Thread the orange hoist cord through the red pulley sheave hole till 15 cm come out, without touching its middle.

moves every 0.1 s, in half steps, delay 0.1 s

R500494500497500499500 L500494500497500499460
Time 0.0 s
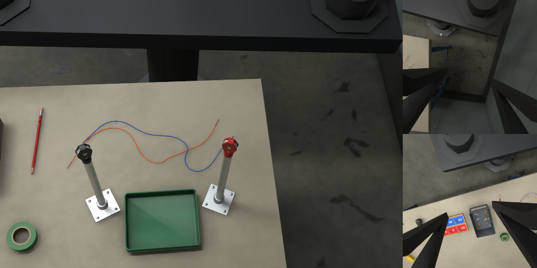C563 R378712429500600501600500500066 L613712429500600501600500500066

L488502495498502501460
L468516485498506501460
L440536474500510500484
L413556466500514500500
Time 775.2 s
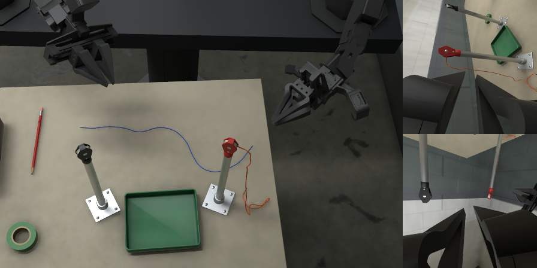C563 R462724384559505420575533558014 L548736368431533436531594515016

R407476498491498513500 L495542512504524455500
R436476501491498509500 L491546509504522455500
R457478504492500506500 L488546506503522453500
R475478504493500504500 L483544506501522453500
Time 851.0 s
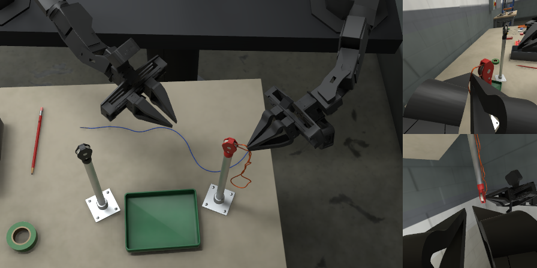C563 R499723365576507435565498576011 L533723348422530445458540581001

L497450504490500503500
L498448505489500501500
L496448506486500494500
L495450507482500487500
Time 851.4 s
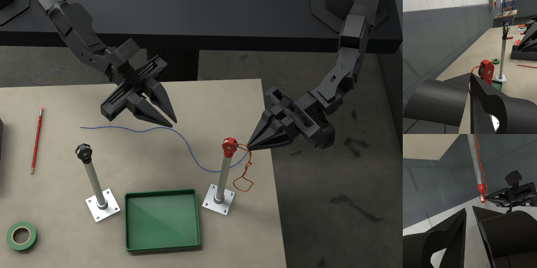C563 R499723365576507435565498576011 L533723348423531444458542581001

L493450508479500481500
L493448508477500478500
L494444510477500478500
L496440509477500476500
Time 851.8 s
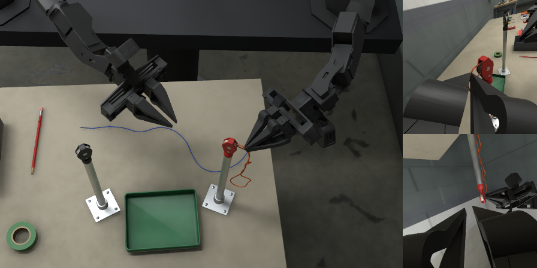C563 R499723365576507435565498576011 L532724349427538443465551579001

L496438511478500480500
L496438509478500484500
L497438508481500489500
L497438508483500493500
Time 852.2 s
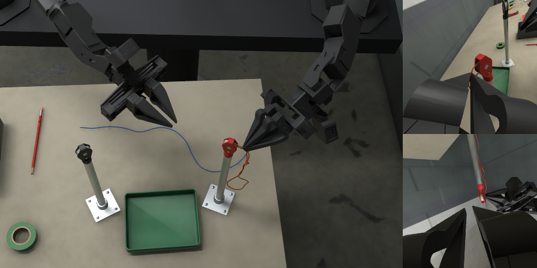C563 R499723365576507435565498576011 L531724349432543441471559576001

hold
hold
hold
hold
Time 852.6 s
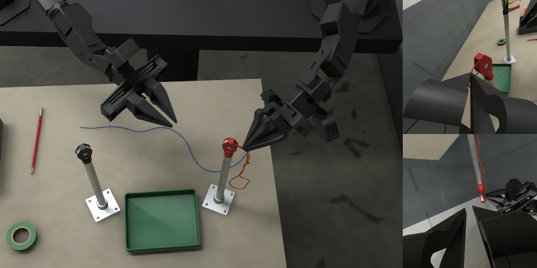C563 R499723365576507435565498576011 L531724349433545440473560575001

hold
hold
hold
hold
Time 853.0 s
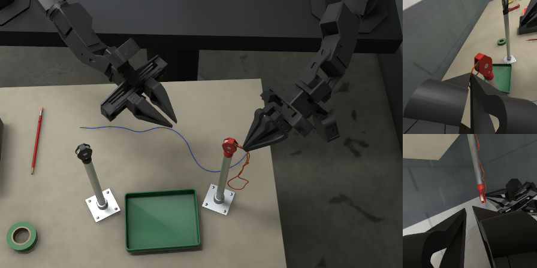C563 R499723365576507435565498576011 L531724349433545440473561575001

hold
hold
hold
hold
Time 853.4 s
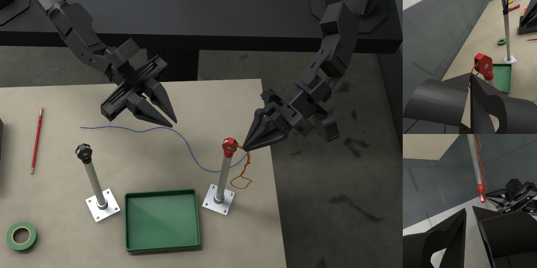C563 R499723365576507435565498576011 L531724349433544440473561575001

hold
hold
hold
hold
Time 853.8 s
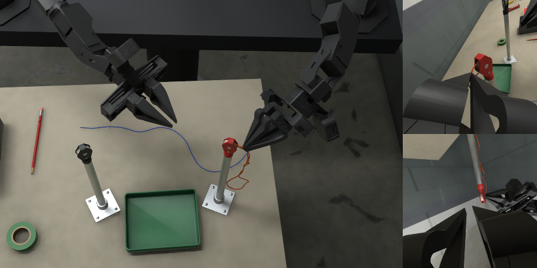C563 R499723365576507435565498576011 L531724349433544440473561575001

hold
hold
hold
hold
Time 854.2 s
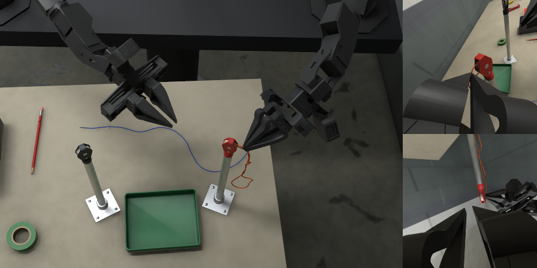C563 R499723365576507435565498576011 L531724349433544440473561575001

hold
hold
hold
hold
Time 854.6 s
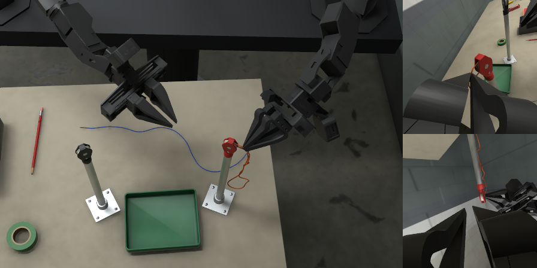C563 R499723365576507435565498576011 L531724349433544440473561575001

hold
hold
hold
hold
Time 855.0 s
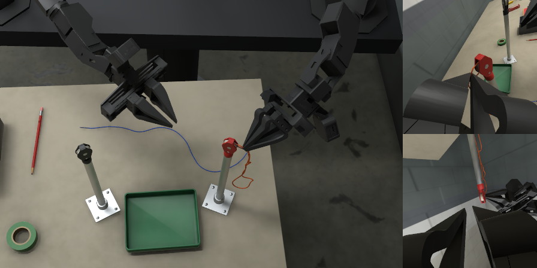C563 R499723365576507435565498576011 L531724349433544440473561575001

hold
hold
hold
hold
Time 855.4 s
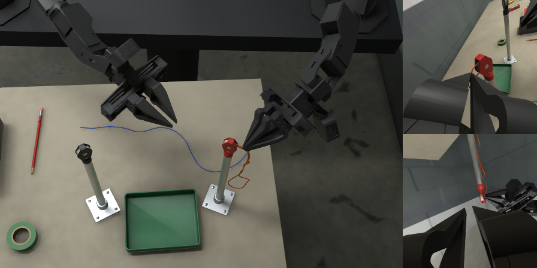C563 R499723365576507435565498576011 L531724349433544440473561575001

hold
hold
hold
L499442507
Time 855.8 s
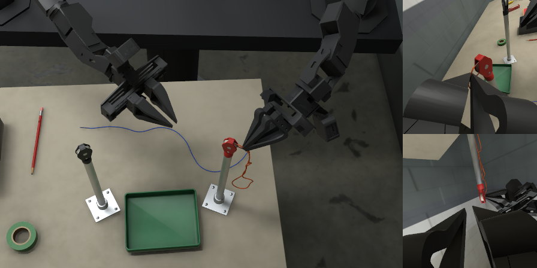C563 R499723365576507435565498576011 L531724349433544440473561575001

hold
hold
hold
hold
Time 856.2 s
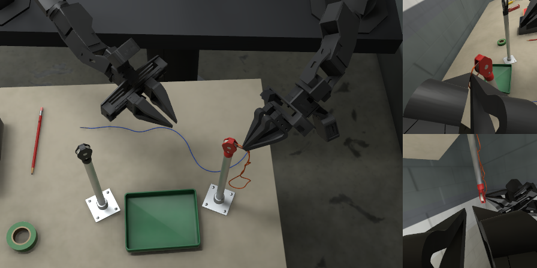C563 R499723365576507435565498576011 L531724349433544440473561575001

hold
L499440507
L498438505487500502500
L496440506487500497500
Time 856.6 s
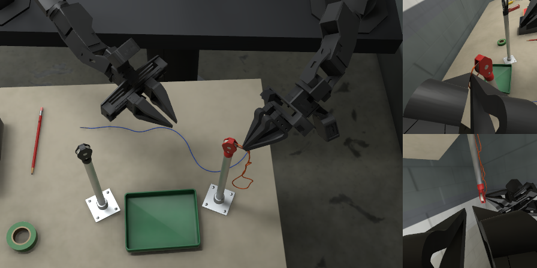C563 R499723365576507435565498576011 L531723349433544440473561575001

L494444510487500491500
L492450511487502488500
L491454509486502487500
L494458505487502488500
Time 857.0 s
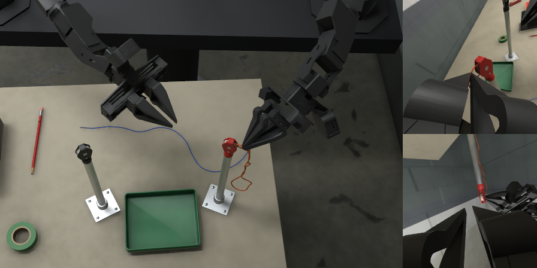C563 R499723365576507435565498576011 L530723349437547439477564573001

L496466502489500492500
L498472501492500493500
L496478500493500495500
L494482501495500494500
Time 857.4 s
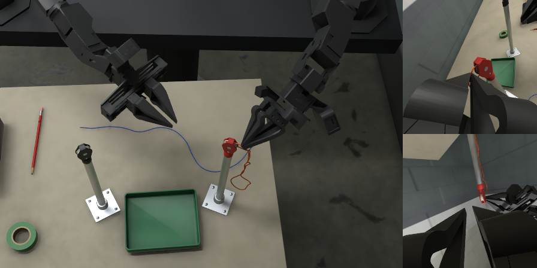C563 R499723365576507435565498576011 L531722349439549438481567572001

L493486499495500494500
L492486502492500488500
L492482502490500480500
L491478505487500475500
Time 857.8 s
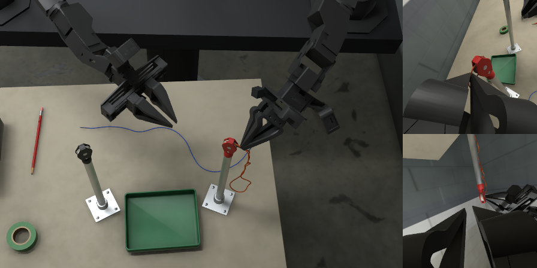C563 R499723365576507435565498576011 L530723349443552436485569571001

L491476505486502473500
L490476503486502478500
L494476501488500481500
L496476500491500487500
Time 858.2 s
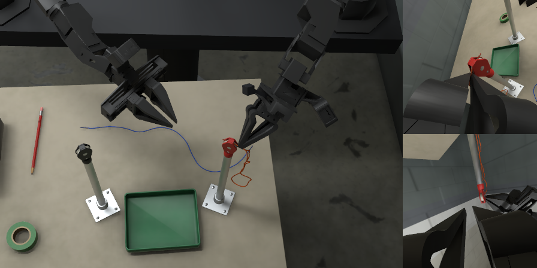C563 R499723365576507435565498576011 L529723350451557434495574567001

hold
L496476500493502495500
hold
hold
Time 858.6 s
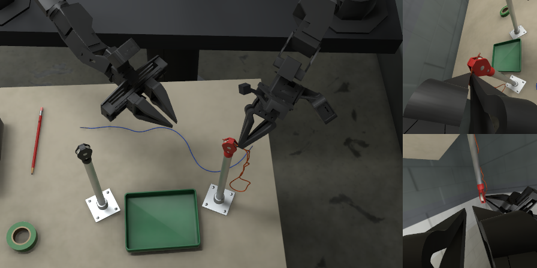C563 R499723365576507435565498576011 L529723350453558433499575566001

hold
hold
hold
hold
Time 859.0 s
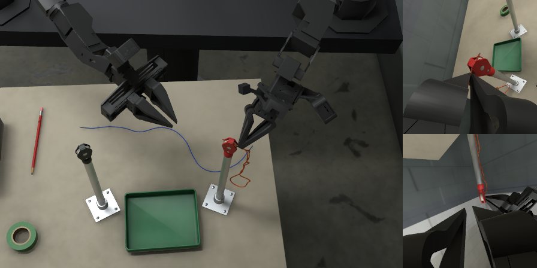C563 R499723365576507435565498576011 L529723350453558433499575566001

hold
hold
hold
hold
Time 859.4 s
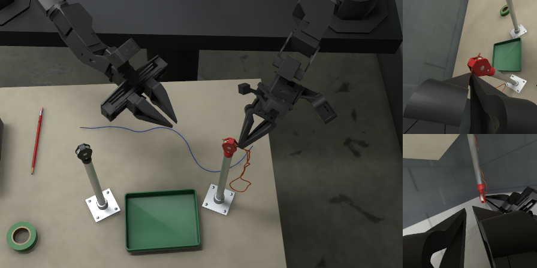C563 R499723365576507435565498576011 L529723350453558433499575566001

hold
hold
hold
hold
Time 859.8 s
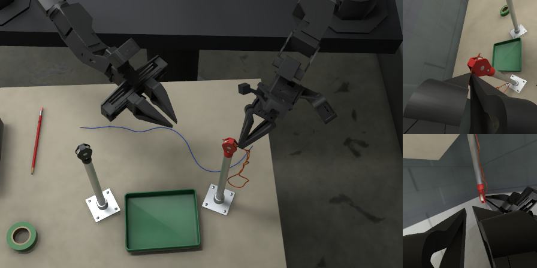C563 R499723365576507435565498576011 L529723350453558433499575566001

hold
hold
hold
hold
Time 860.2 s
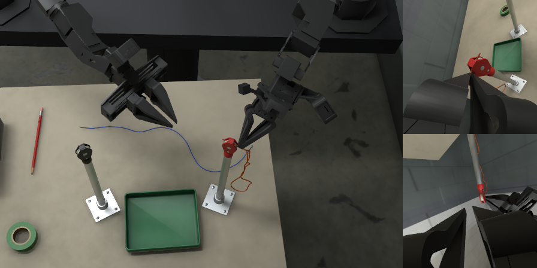C563 R499723365576507435565498576011 L529723350453558433499575566001

hold
hold
hold
hold
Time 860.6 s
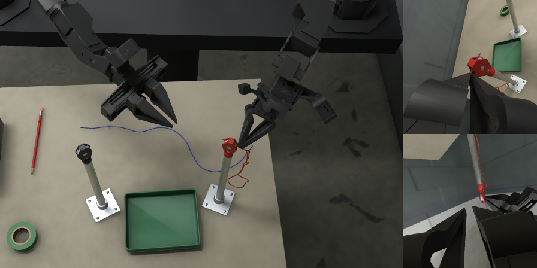C563 R499723365576507435565498576011 L529723350453558433499575566001

hold
hold
hold
hold
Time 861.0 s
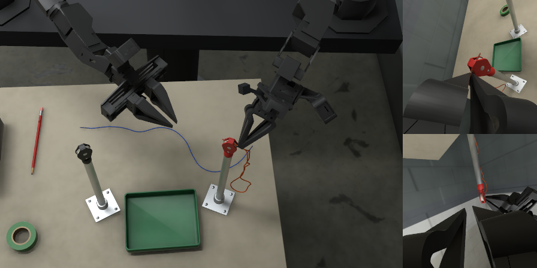C563 R499723365576507435565498576011 L529723350453558433499575566001

hold
hold
hold
hold
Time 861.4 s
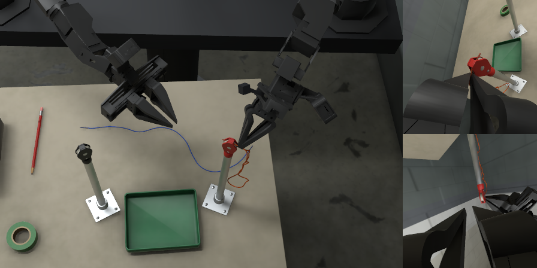C563 R499723365576507435565498576011 L529723350453558433499575566001

hold
hold
hold
hold
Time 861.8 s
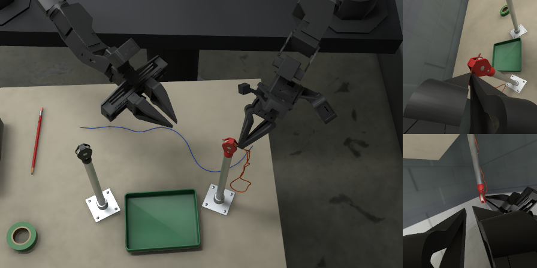C563 R499723365576507435565498576011 L529723350453558433499575566001

hold
hold
hold
hold
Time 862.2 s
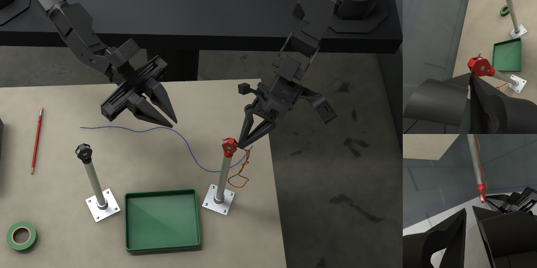C563 R499723365576507435565498576011 L529723350453558433499575566001

hold
hold
hold
R506468495494498492500
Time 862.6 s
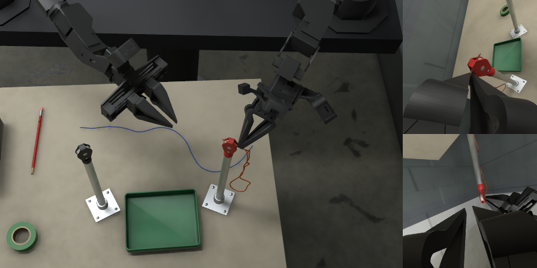C563 R499723365576507435565498576011 L529723350453558433499575566001

R512462489492496488500
R527452482489492483500
R535446476488490481500
R541442475485488479500
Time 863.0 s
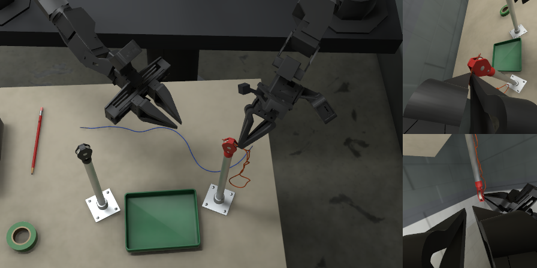C563 R503721363578501438562496578011 L529723350453558433499575566001

R544444476483486480500
R547450483483484480500
R548454489484484481500
R543458492485486483500
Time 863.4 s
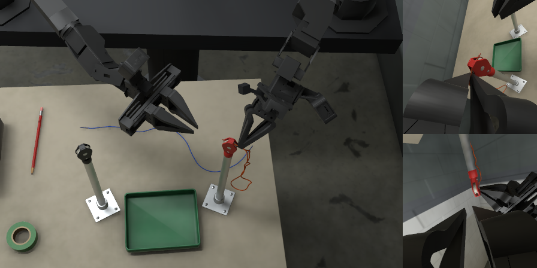C563 R510718359582490444556495583011 L529723350453558433499575566001

R537462493487490484500
R529464494489492488500
R521466498490494489500
hold
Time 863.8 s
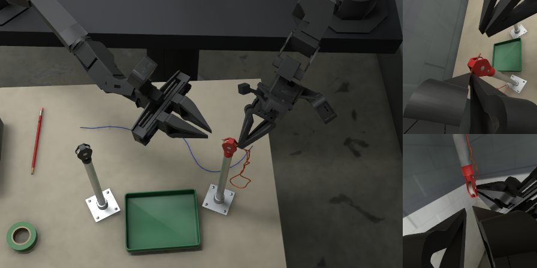C563 R515717357584484448552495585011 L529723350453558433499575566001

hold
R504468507
hold
hold
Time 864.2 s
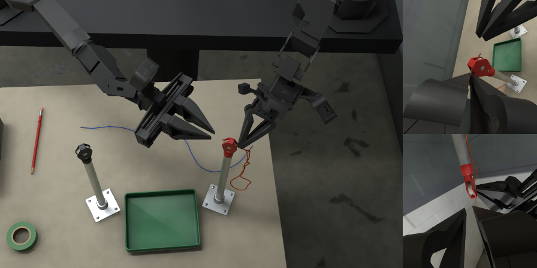C563 R516717357584483449551496586011 L529723350453558433499575566001

hold
hold
hold
hold
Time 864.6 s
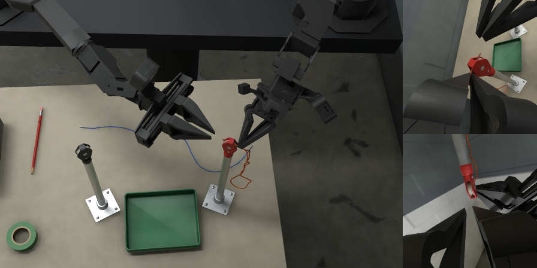C563 R516717357584483449551496586011 L529723350453558433499575566001

hold
hold
hold
hold
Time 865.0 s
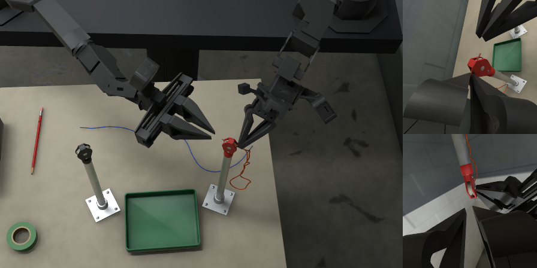C563 R516717357584483449551496586011 L529723350453558433499575566001

hold
R504470507
R504472507497500495500
R510474506
R514476506
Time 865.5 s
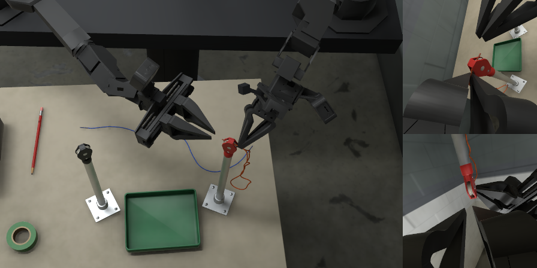C563 R516717357584482449551496586011 L529723350453558433499575566001

R517478507
R515476508
R512474505
hold
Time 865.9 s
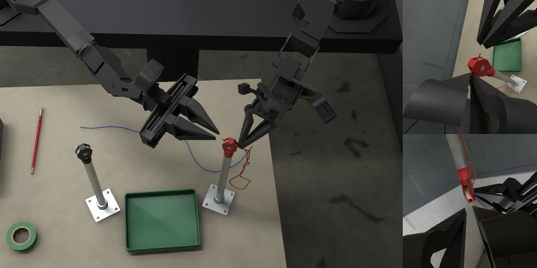C563 R518718357584482448552495586011 L529723350453558433499575566001

hold
hold
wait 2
R500468504
R500466504495500496500
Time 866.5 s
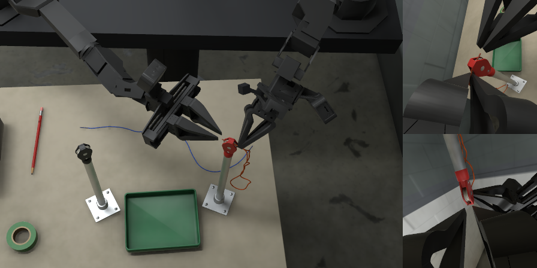C563 R519718357584482448552495586011 L529723350453558433499575566001

R504468503
R509468500
R511470499495500496500
R512472501
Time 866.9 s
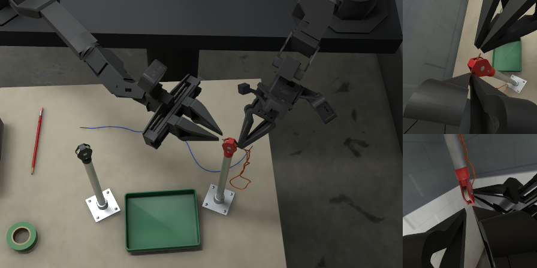C563 R520718356584482448552495585011 L529723350453558433499575566001

R508472503495500496500
R506470504
R505470504
R503470505495500496500
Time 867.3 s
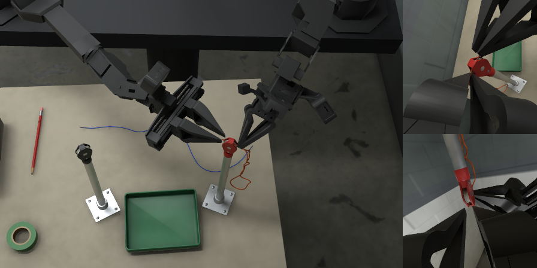C563 R521718356583482448552495585011 L529723350453558433499575566001

hold
hold
R499470507
hold
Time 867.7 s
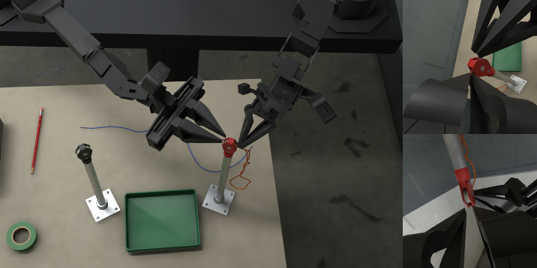C563 R521718356583481448552495585011 L529723350453558433499575566001

R499472507
R502474508
R504476507
hold
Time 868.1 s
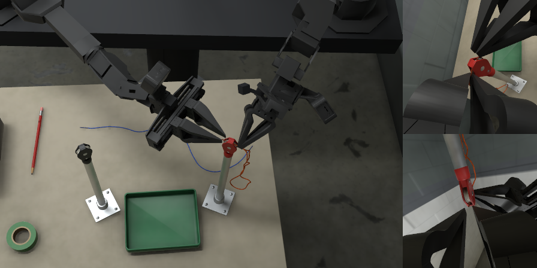C563 R521718356583481448552495585011 L529723350453558433499575566001

hold
hold
R503472505495502496500
R505474504
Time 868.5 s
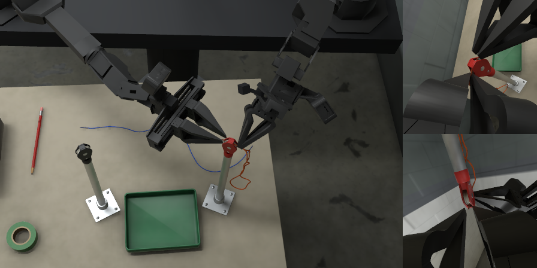C563 R521718356583481448552495585011 L529723350453558433499575566001

R505476504
R507476505
hold
R505476506
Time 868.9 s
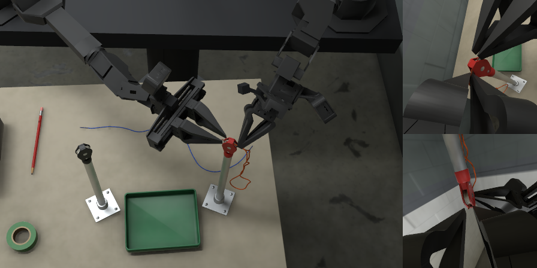C563 R521718355583481447553495585012 L529723350454558433499575566001

R495458507495500496500 L501470502495500503500
hold
hold
hold
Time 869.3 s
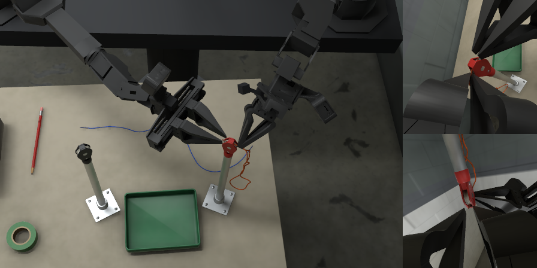C563 R521718355583480448552495585012 L529723349454558433499575566001

hold
hold
hold
R496458506495500496496
hold
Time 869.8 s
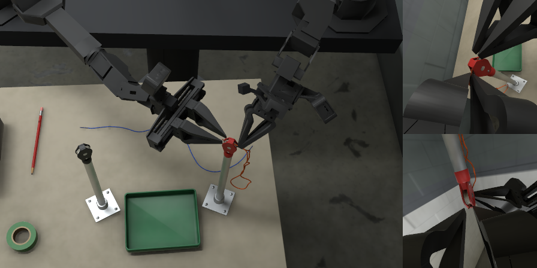C563 R522718356583480448552495585006 L529723349454558433499575566001

R494458505495500496503 L501470502
hold
hold
hold
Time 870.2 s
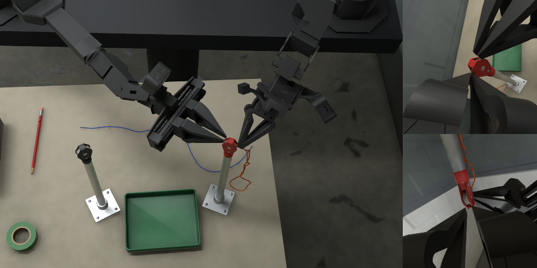C563 R522718356583480448552495585009 L529723350454558433499575566001

hold
hold
hold
hold
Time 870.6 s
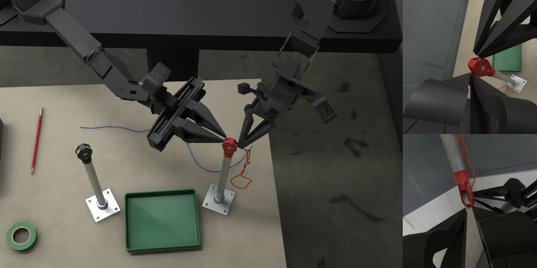C563 R522718356583480448552495585009 L529723350454558433499575566001

hold
hold
hold
hold
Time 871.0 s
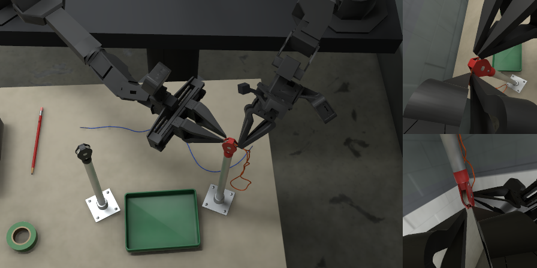C563 R521718356583480448552495585009 L529723350454558433499575566001

hold
hold
hold
hold
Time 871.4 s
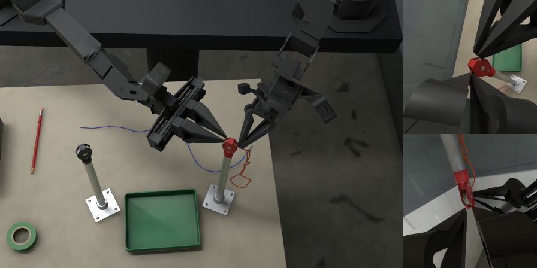C563 R521718356583480448552495585009 L529723350454558433499575566001

hold
hold
hold
R496454509
